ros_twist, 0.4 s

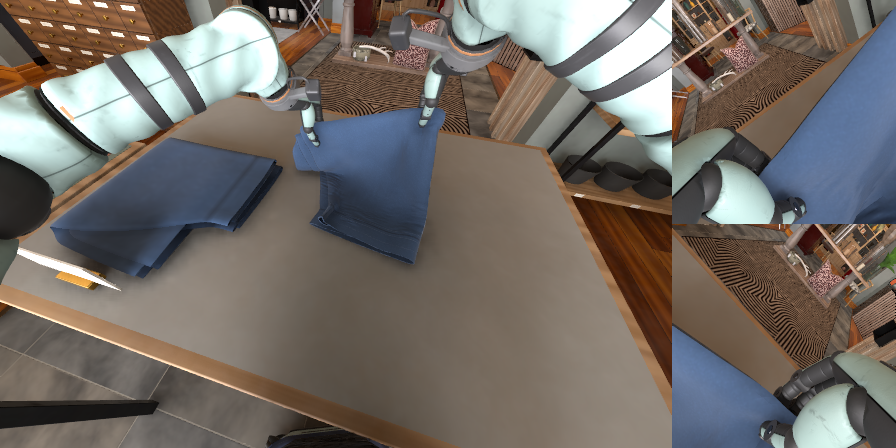R 660 -192 152, -1 0 -100, 94 -35 -1, 4, tips 15 34 103, 20 51 105, 4 50 104. L 724 -14 75, -8 -22 -97, -93 36 0, 3, tips 13 -34 102, 14 -50 105, 4 -50 104. Base. Head -5 27. Camera 307 -9 334, 61 -8 -79, -8 -100 4

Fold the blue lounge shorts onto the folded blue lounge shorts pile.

right_twist: {linear: {x: 0.000, y: 0.000, z: 0.000}, angular: {x: 0.00, y: 0.00, z: 0.00}}
right_gripper: {position: 0.000}
right_thumb: {thumb_x: 0.000, thumb_y: 0.000, thumb_z: 0.000}
right_index: {index_x: 0.000, index_y: 0.000, index_z: 0.000}
right_middle: {middle_x: 0.000, middle_y: 0.000, middle_z: 0.000}
left_twist: {linear: {x: 0.004, y: 0.009, z: 0.043}, angular: {x: 0.16, y: -0.07, z: 0.02}}
left_gripper: {position: 0.000}
left_thumb: {thumb_x: 0.000, thumb_y: 0.000, thumb_z: 0.000}
left_index: {index_x: 0.000, index_y: 0.000, index_z: 0.000}
left_middle: {middle_x: 0.000, middle_y: 0.000, middle_z: 0.000}
cmd_vel: {linear: {x: 0.000, y: 0.000}, angular: {z: 0.000}}
head: {pan: 0.00, tilt: 0.00}
